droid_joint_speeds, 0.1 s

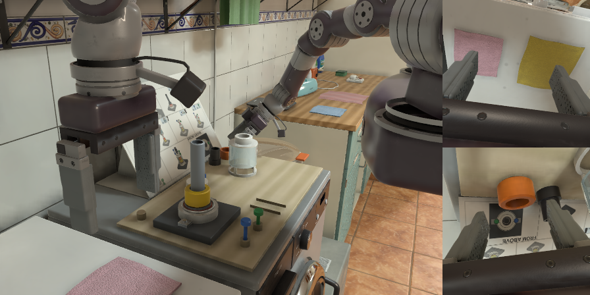R joints 37 91 1 54 -104 -42 51, 594 -412 917, 61 35 -71, -48 88 1, 76. L joints 31 18 24 106 0 31 -31, 364 372 1131, 0 0 -100, 0 100 0, 94. Torso joints 902. Base. Camera 86 666 1339, 43 -83 -35, -89 -46 2

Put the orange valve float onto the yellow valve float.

[-0.08, 0.39, -0.15, -0.40, -0.13, 0.00, 0.26, 0.20, 0.00, 0.00, 0.00, 0.00, 0.00, 0.00, 0.00, 0.00, 0.001, 0.000, 0.000, 0.00]
